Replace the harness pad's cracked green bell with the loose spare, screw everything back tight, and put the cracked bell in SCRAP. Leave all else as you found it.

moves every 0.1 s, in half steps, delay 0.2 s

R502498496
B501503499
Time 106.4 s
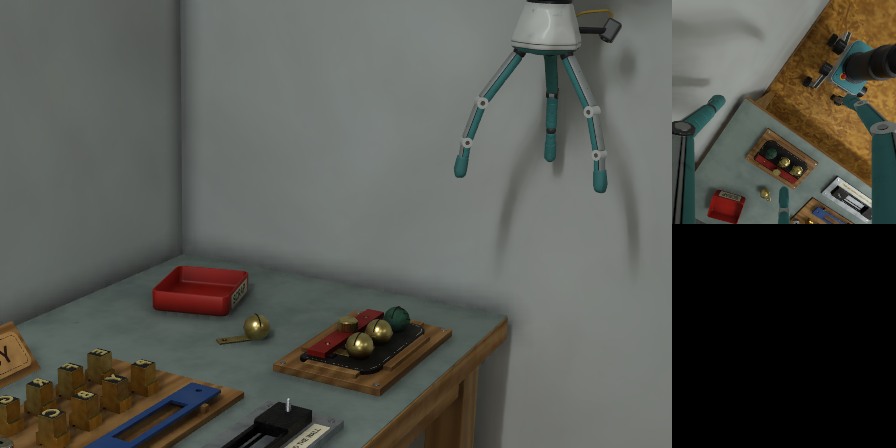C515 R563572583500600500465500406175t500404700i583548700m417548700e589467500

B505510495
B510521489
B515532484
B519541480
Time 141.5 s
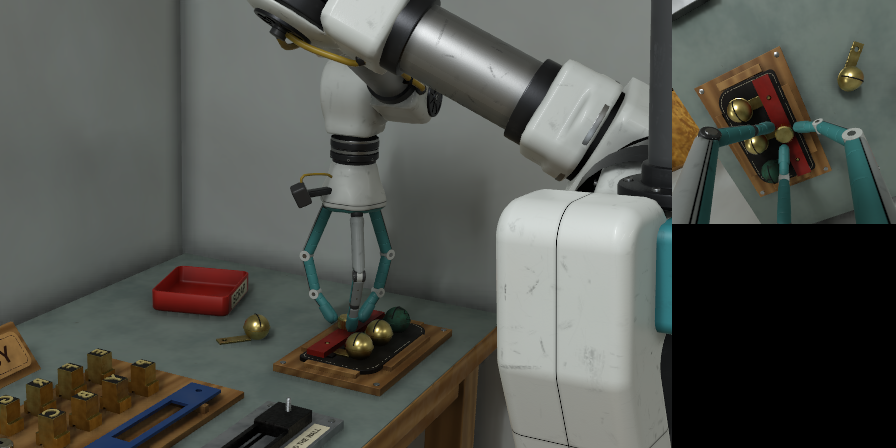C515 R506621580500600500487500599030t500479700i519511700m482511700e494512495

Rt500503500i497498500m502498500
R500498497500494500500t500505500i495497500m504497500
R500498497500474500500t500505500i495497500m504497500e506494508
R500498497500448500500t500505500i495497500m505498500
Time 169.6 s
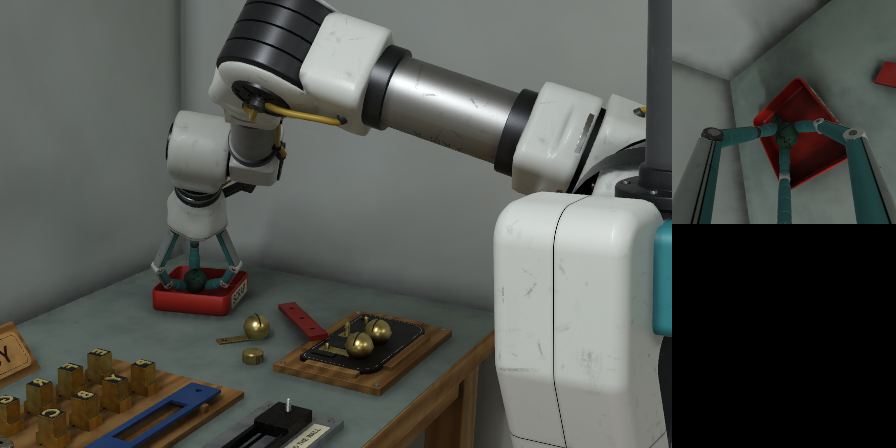C515 R452624622490578562512563423026t500483699i519511699m483511699e488528497

hold
Rt500508498i485493495m515493495
Rt500503500i495498499m505497499
R501494494t500499500i501500500m499500500
Ri501501500m499501500
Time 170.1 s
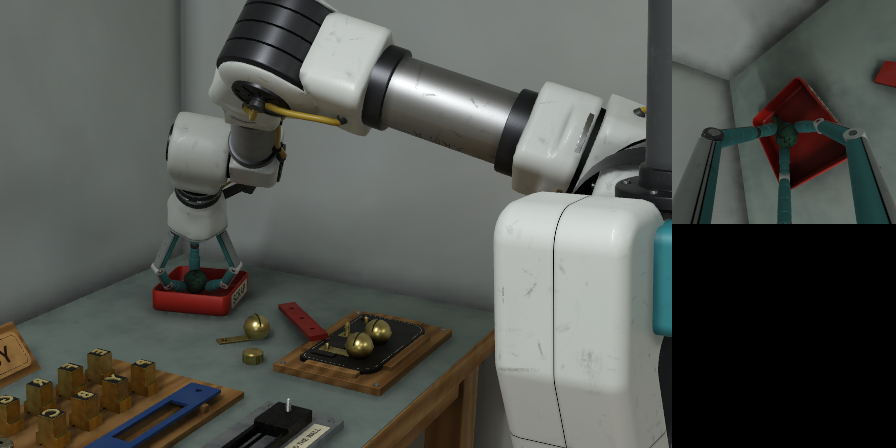C515 R452624622490578562512563423027t500483699i519511699m483511700e488528497

R501492494t500498500i501501500m499501500
R502484489t500498500i501501500m499501500
R505474482t500494500i503502500m497502500
R505458469m497501500
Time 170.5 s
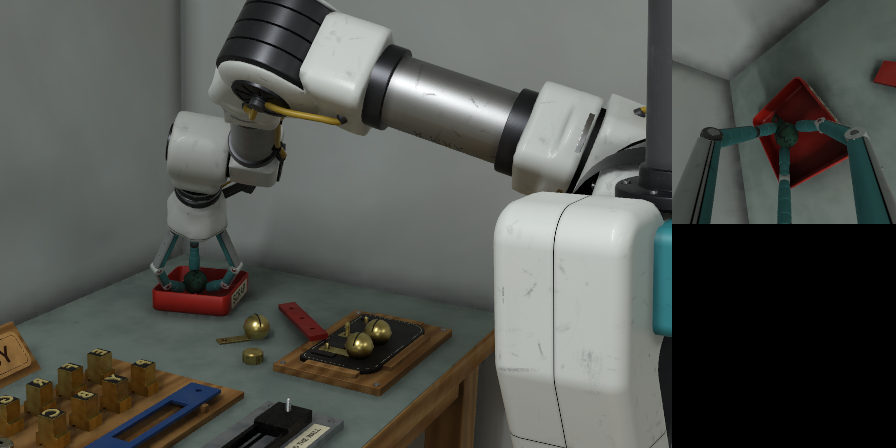C515 R452624622490578562512563423031t500481699i521512700m481512700e488528497

R507446461t500496500i501500499
R507446461t500498500i499499499e503464469
R506452467i499499500e507464478
R506468477
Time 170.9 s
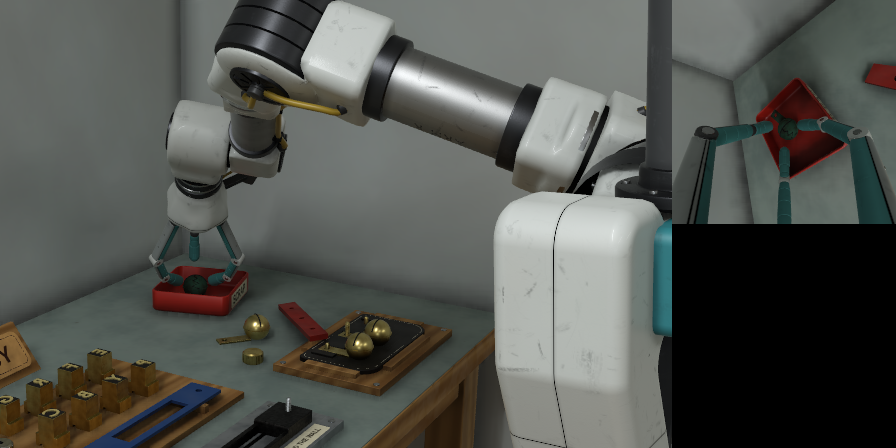C515 R452619619490578562512563423039t500475699i524514700m478513700e488524493

hold
hold
hold
hold
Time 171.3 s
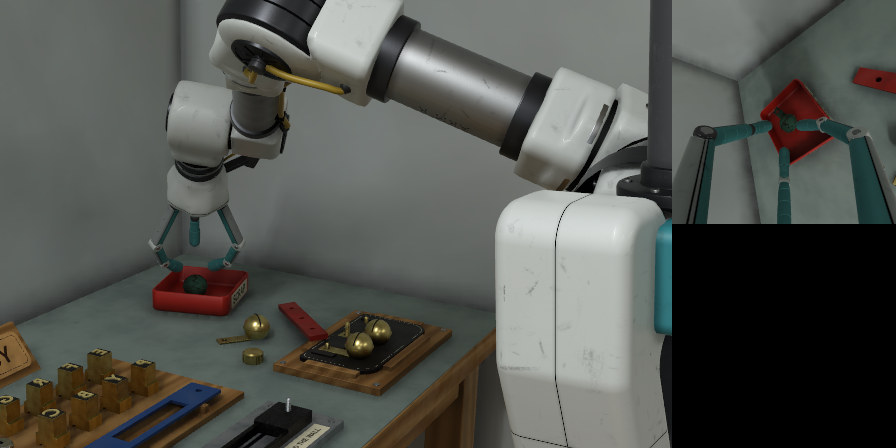C515 R453613615490578562512563423039t500474699i523513700m477513700e489519489

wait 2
R508496494497490495500t500499500m500500499
R515494490494478487500
R527492483487460478500
R537490476479442471500
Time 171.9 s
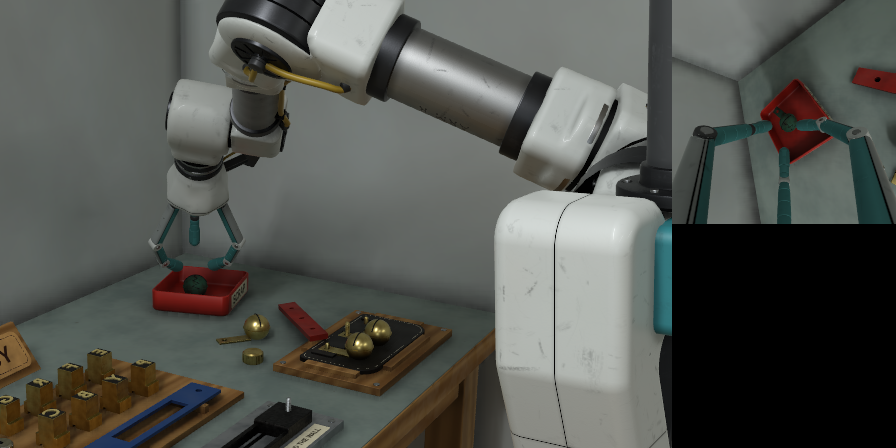C515 R453613615490578562513562423039t500474699i523513700m477513700e489518489

R548490471474424467500
R553488468471412466500
R555486464473402468500
R557488463473396472500e560458568
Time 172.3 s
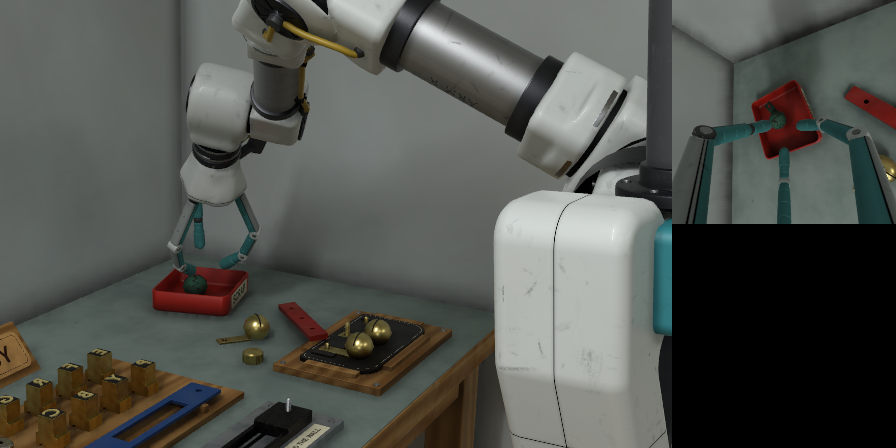C515 R458613611486585551541552425040t500473699i523513700m477513699e495509495

R557488463475392478500e538484554
R557490463475390486500e514512541
R557488463478390493500e508522543
R557490463480390499500e507530549
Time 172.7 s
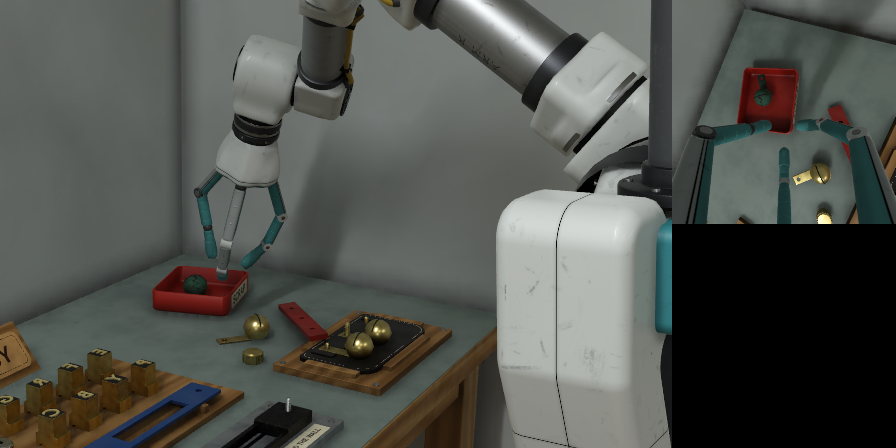C515 R466612605479594528582532452040t500473699i523513700m477513699e506500505

R557492463483390507500e512532555
R555496464485392513500e524528566
R548504464487398516500
R540512467489412520500
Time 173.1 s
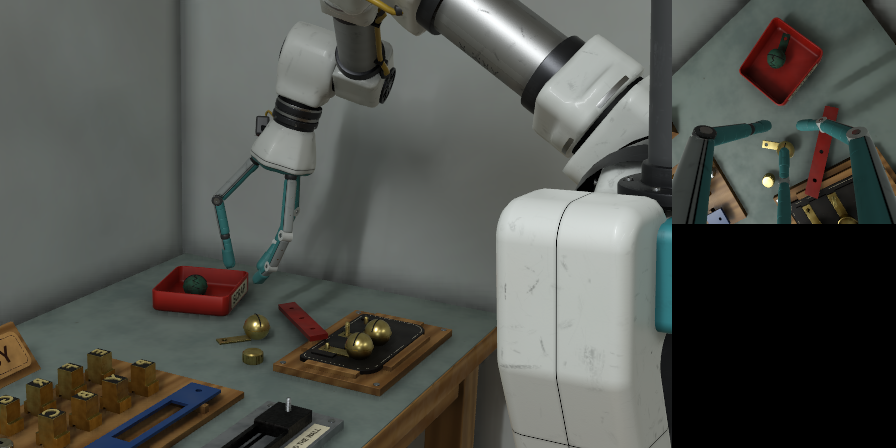C515 R475611598473596503596527503040t500473699i523513700m477513699e507503511

R524522471491438516500
R509530479495464511500
R498524487
R496514491
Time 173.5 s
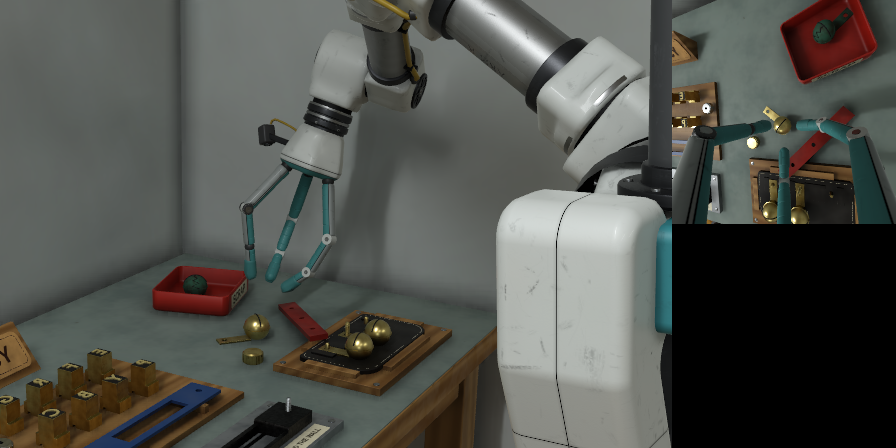C515 R481613591468593482581537546040t500473699i523513700m477513699e512504521

hold
hold
hold
hold
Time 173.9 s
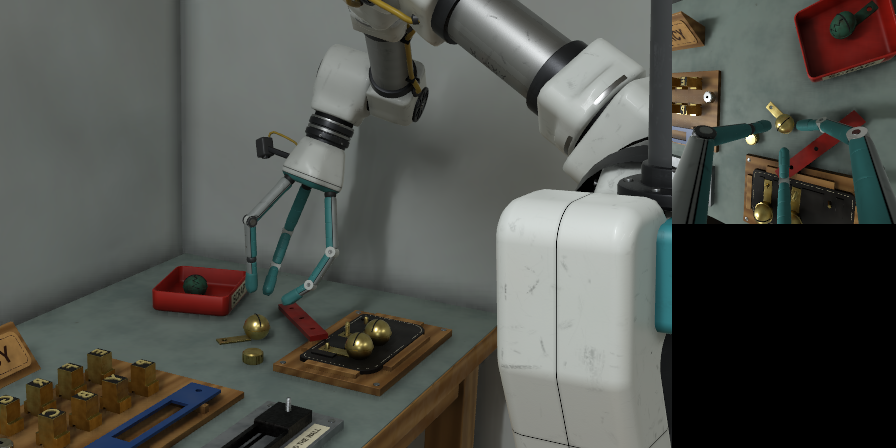C515 R481616590467592479577539551040t500473699i523513700m477513699e513506523

R495512493e485524503
R490528490e470542499
R485544486
R482550485
R484548487e472550502
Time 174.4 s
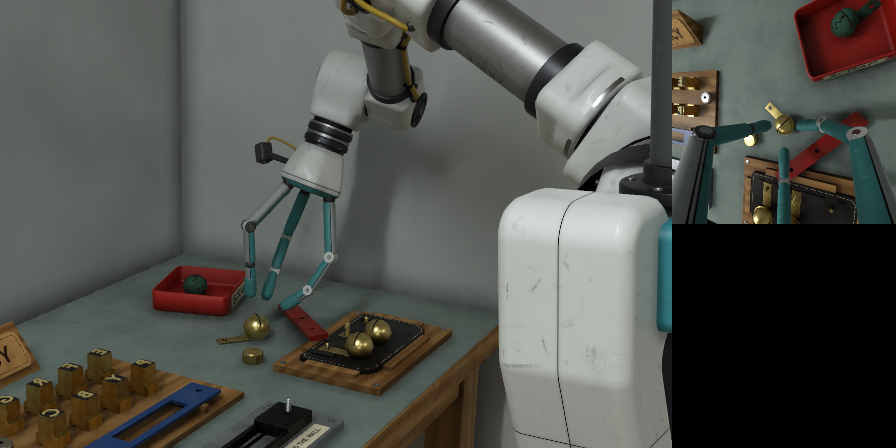C515 R480619589467592479577539551040t500473699i523513700m477513699e511508522

R486542488e470552499
R490528490e474544498
R494514492502498499500
hold
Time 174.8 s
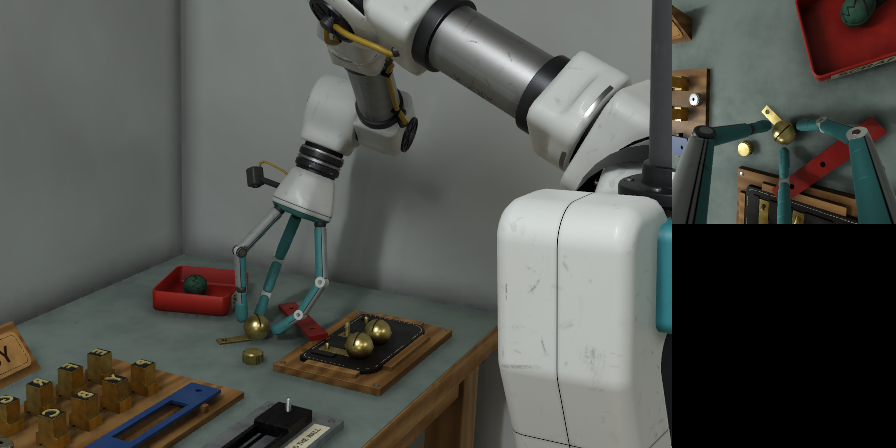C515 R477627588467592478577539551040t500473699i523513700m477513699e506514521

hold
R500496497500500500500
hold
Rt500502500i497499500m502499500
Rt500504500i496498500m504498500
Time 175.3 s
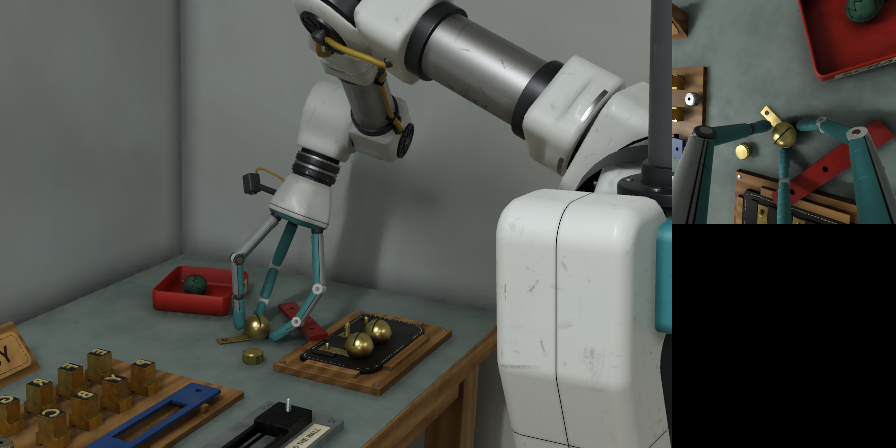C515 R477628587468592479577539551040t500473699i523513700m477513699e504517520

Rt500504500i496497500
Rt500504500i496497500m503498500
Rt500504500i496497500m503498500
Rt500500501i499500500m503498500
Rt500502500i497498499
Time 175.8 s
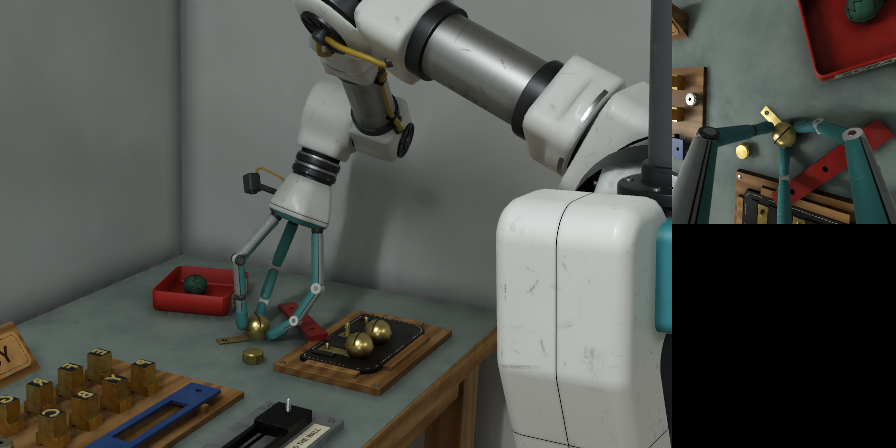C515 R477628587468592479577539551030t500478699i518510700m481511699e504517520

R500498497t500507497i490494496m508495497
Rt500513496i484491494m514492495
Rt500510497i487492496m511493496
hold
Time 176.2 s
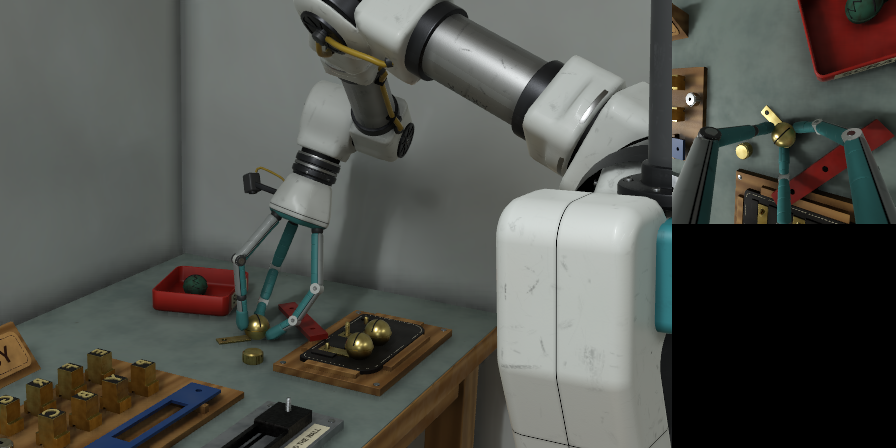C515 R477628587468592479577539551028t500479699i517510699m482510699e504517520

hold
R500484497m511494496
R505470497500502500500
R521454495502512499500
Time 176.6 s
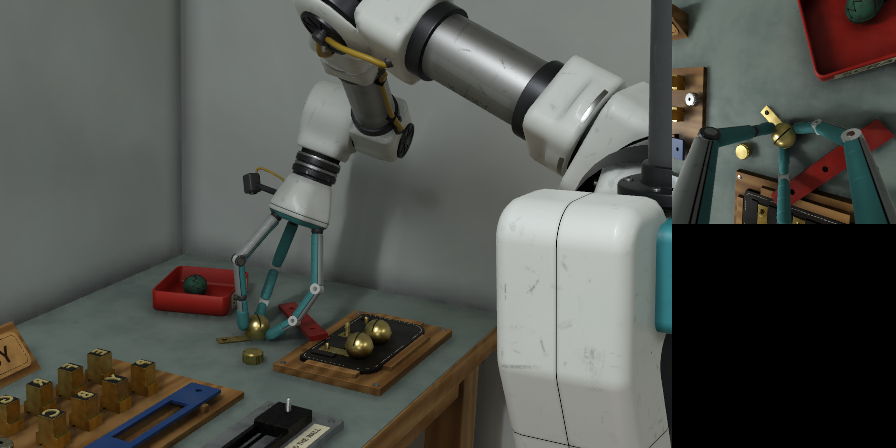C515 R477628587468592479577539551027t500480699i517510699m482510699e504517520

R544448493502524496500
R576450490501542494500
R608456490501560494500
R631466489502572496500
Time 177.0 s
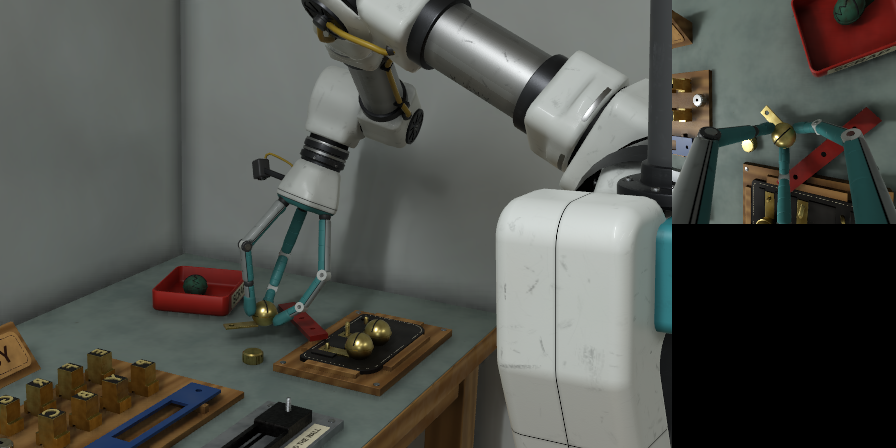C515 R480622587467593482580538546027t500480699i517510699m483510699e505513518

R645474487502580496500i488491496m512493496
R646480485502582499500t500511497i486490495m514492495
R645486487501580502500t500512496i484489493m516491494
R628496488501572504500t500513496i483489493
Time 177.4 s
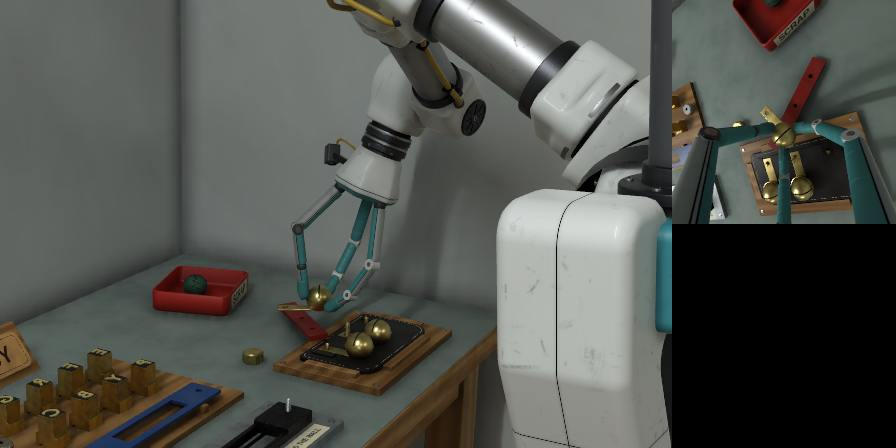C515 R500617587464593496592536513027t500480699i517510699m483510699e506504512

R607508489499560506500
R570520492500540503500
R538526495m516490494e507512524
R517522496
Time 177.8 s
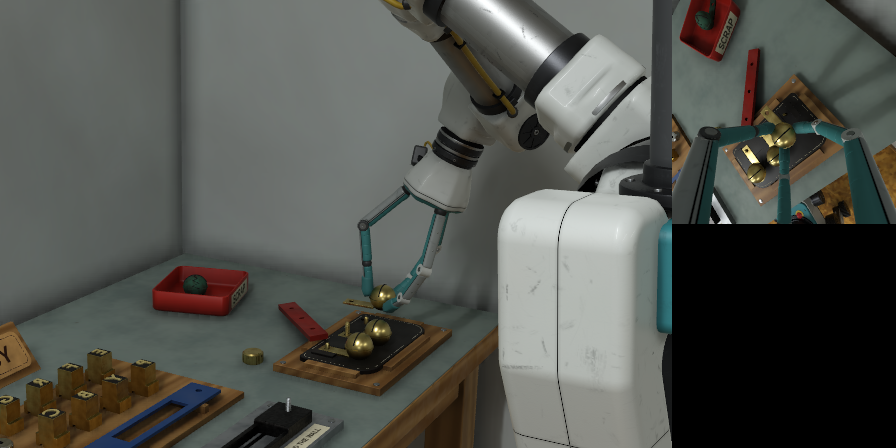C515 R519617587462592510589539478027t500480699i517510699m483510699e509500510

hold
hold
hold
hold
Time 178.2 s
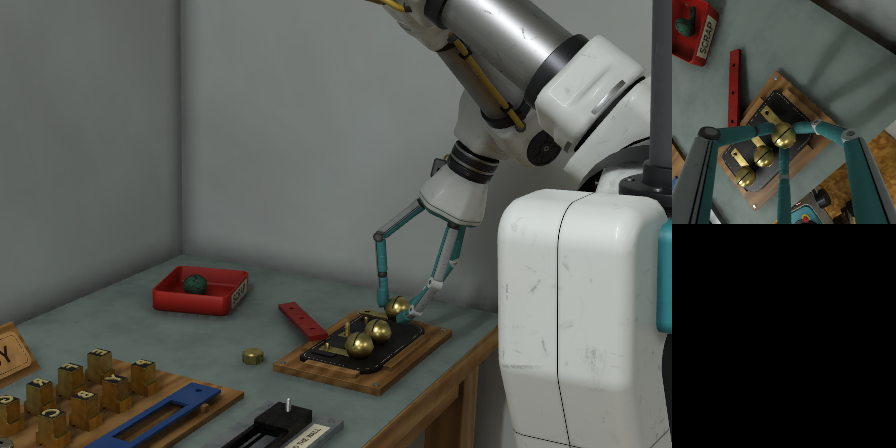C515 R522621587463592512588539472026t500480699i517510699m483510699e509500512

Rt500510497i486490495m514492495
Rt500508498i489492496m511494496
R498498497
hold
hold
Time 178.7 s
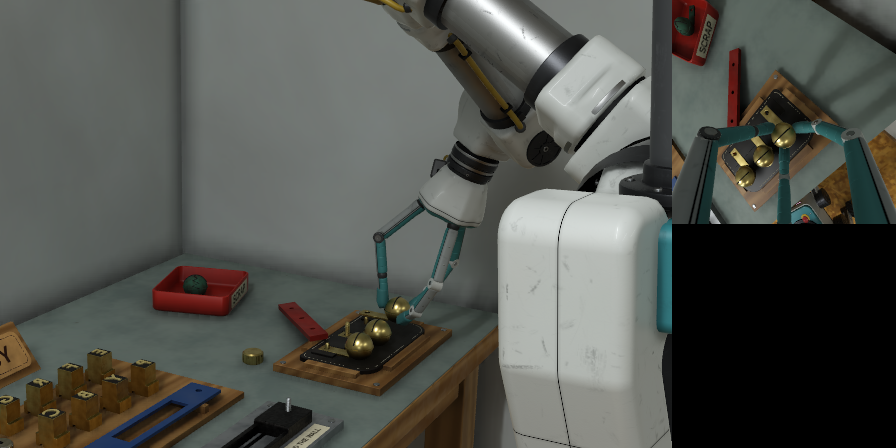C515 R522621586463592512588538472027t500479699i517509699m483510699e509501512

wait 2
R502500499
R500506500
R500510500502498499500
R500512500
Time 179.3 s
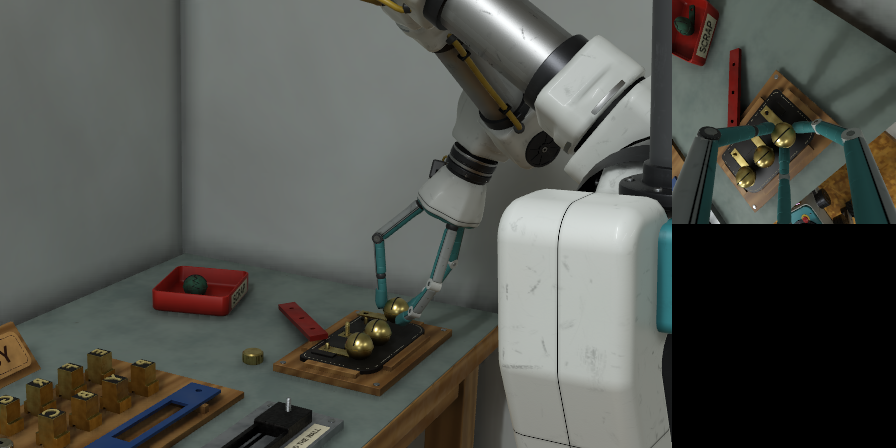C515 R522621587463592512588538472027t500479699i517509699m483510699e509501512

R500512497
R500512497
Rm510493497
hold
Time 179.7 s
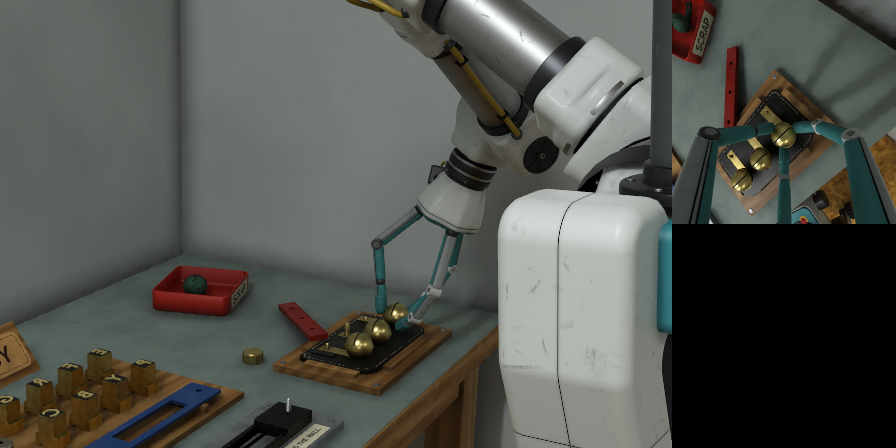C515 R522623587464592512588538473027t500479699i517509699m483511699e508502513

hold
hold
hold
hold
R502500496
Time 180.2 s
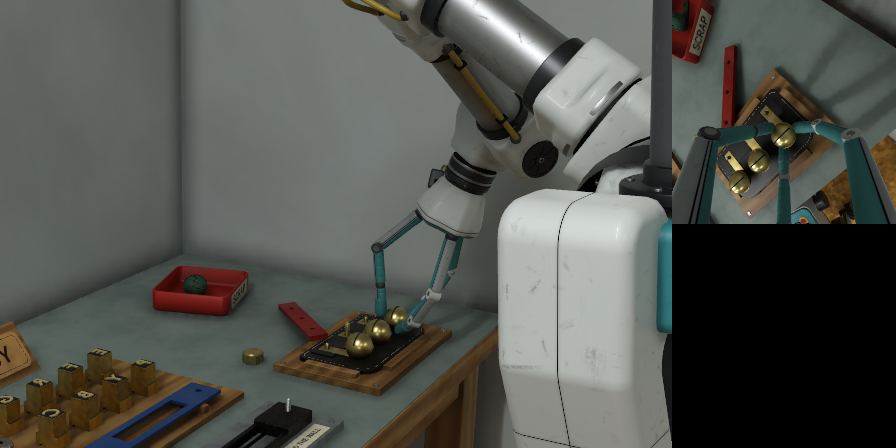C515 R522624587464592512588538473027t500479699i517509699m483510699e508503514

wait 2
Rt500510497i488492496m512493496
R500498497t500511497i486491495m513492495
Rt500513496i484490494m515491494
Ri483490494m516491494
Rt500507498i492495497m508495497
Rt500499500i500500501m500500501
R502496499t500499500i501500500m499500500
R502494499t500498500i501501500m499501500
R503490498t500498500i502501499m498501499
R507480495t500498500i502501500m498501500
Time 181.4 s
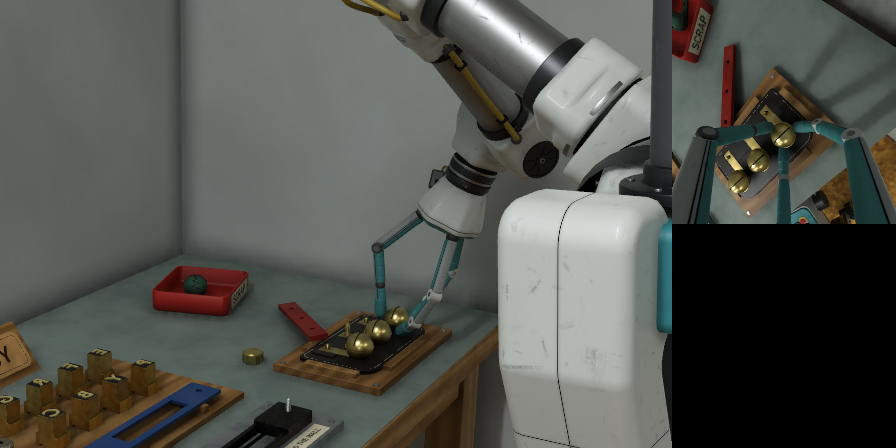C515 R522624587464592512588538473030t500477699i518510700m482510699e508503514

R511466492i502501500m498501500
R516452491t500499500i503502500m498501500
R518448490m498501500
R516452491t500499500e517472493
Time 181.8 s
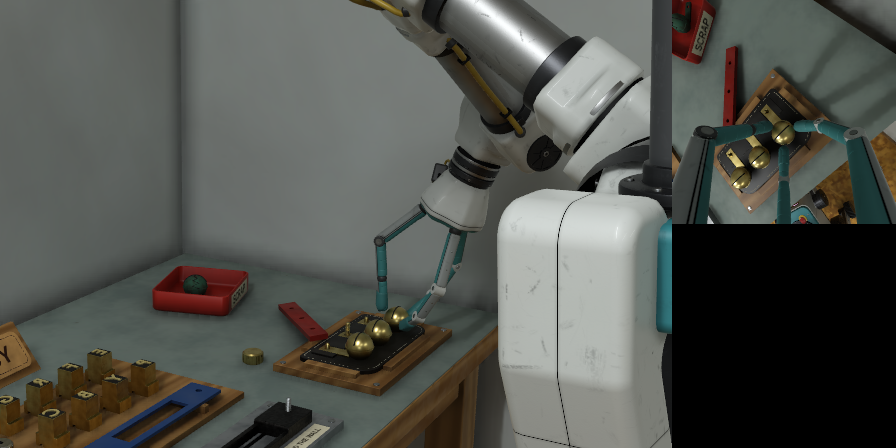C515 R524621587464592512588538473035t500475699i520511699m480512699e509502513

R513462494i501501500
hold
R505488497
hold
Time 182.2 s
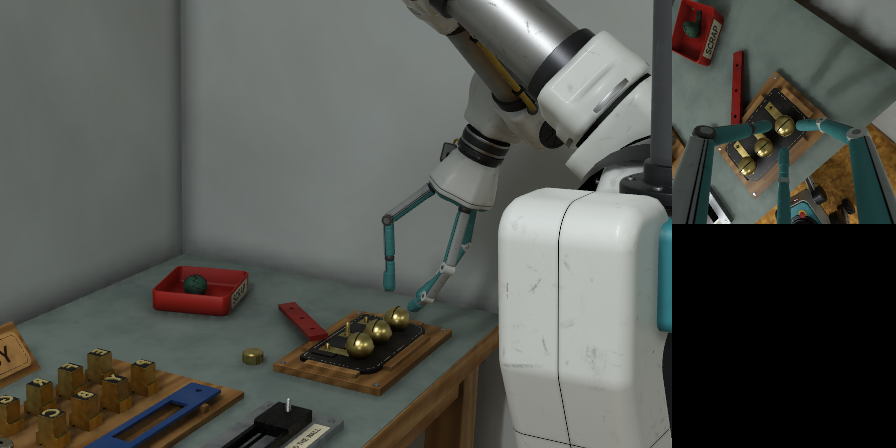C515 R526615586464592512588538473038t500474699i523513699m478512699e511497510

hold
R484496501500494493500t500498500i502501500m497502500
R462496509500484483500
R429494521498470470500i501501500
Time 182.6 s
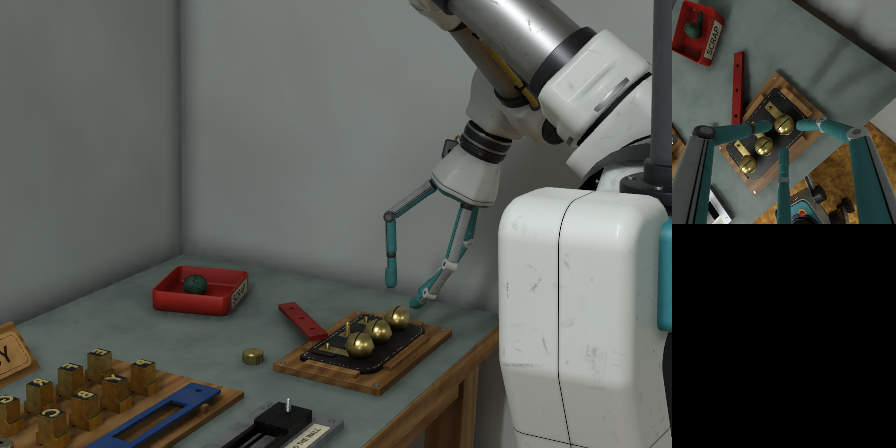C515 R526614586464592512588538473039t500474699i523513699m478513699e511496510

R399494530497456458500
R373496538493442449500
R359500543490434444500
R359508543487434446500
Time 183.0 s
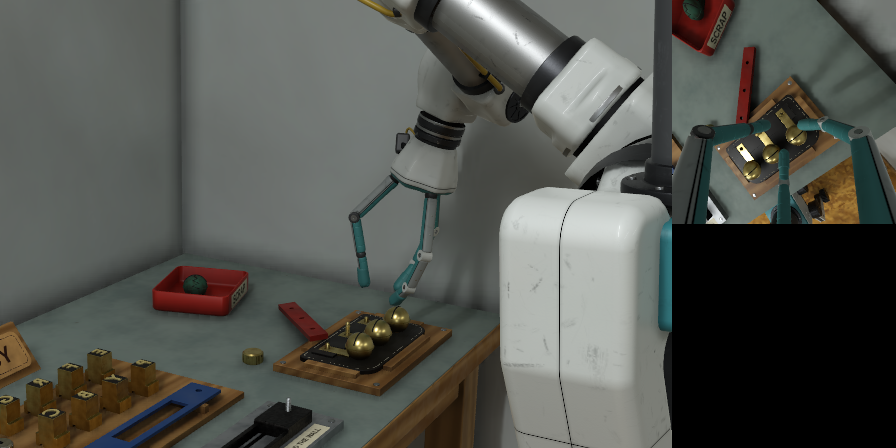C515 R516614589478597506597523488044t500472699i525514699m475514699e505501506

R374516537486440452500
R411526526488458465500
R448530512492474479500
R478524503
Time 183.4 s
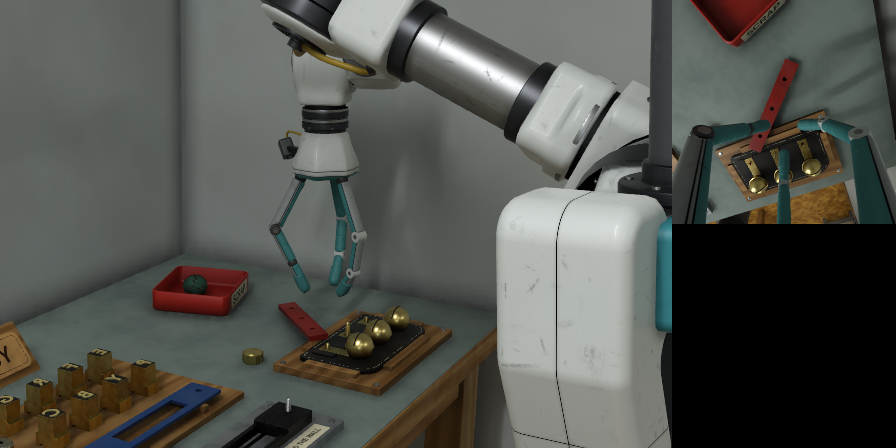C515 R497616595506600495598495521044t500472699i525514699m475514699e497516508

hold
R498504497
hold
hold
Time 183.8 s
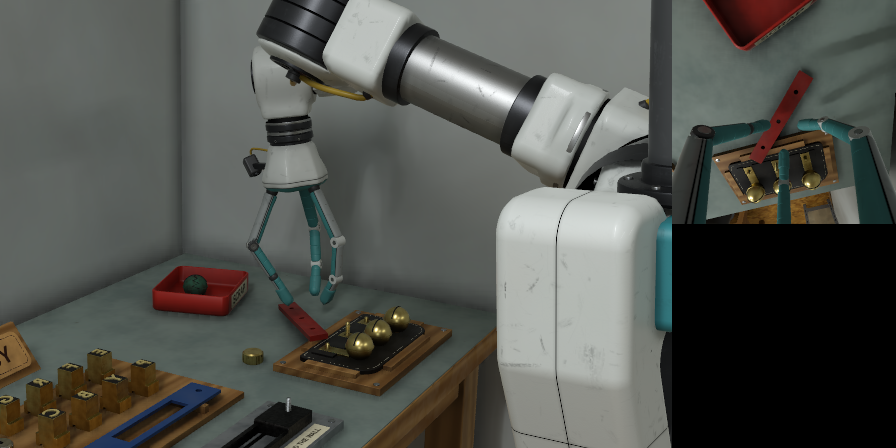C515 R493620596514599494595489529044t500472699i525514699m475514699e496523511

hold
R499508498
R499518498
R499530498
R499534498
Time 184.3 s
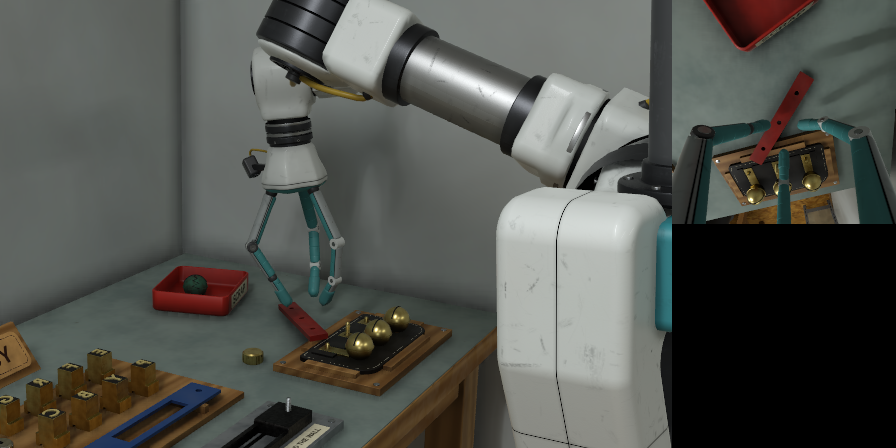C515 R493620596513599494595489529044t500472699i525514699m475514699e496523511

R499532496
R499526496
R500516497
R500506497
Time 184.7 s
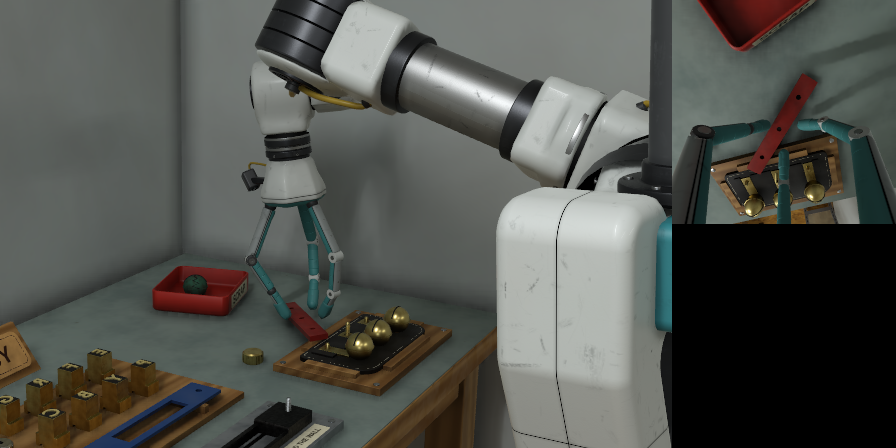C515 R492625596513599494595489529044t500472699i525514699m475514699e496526512

hold
hold
hold
Rt500504500i496498500m503498500
hold
